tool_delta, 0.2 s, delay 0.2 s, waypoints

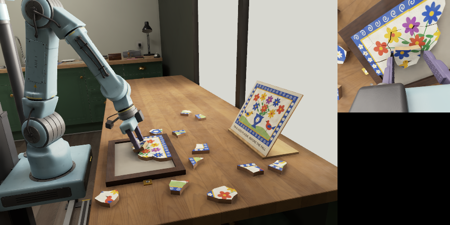R -121 351 811, 35 94 -5, -8 -2 -100, 59. Base. Camera 397, -2 30 95, 100 5 0

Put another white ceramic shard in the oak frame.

R501500505500500500460
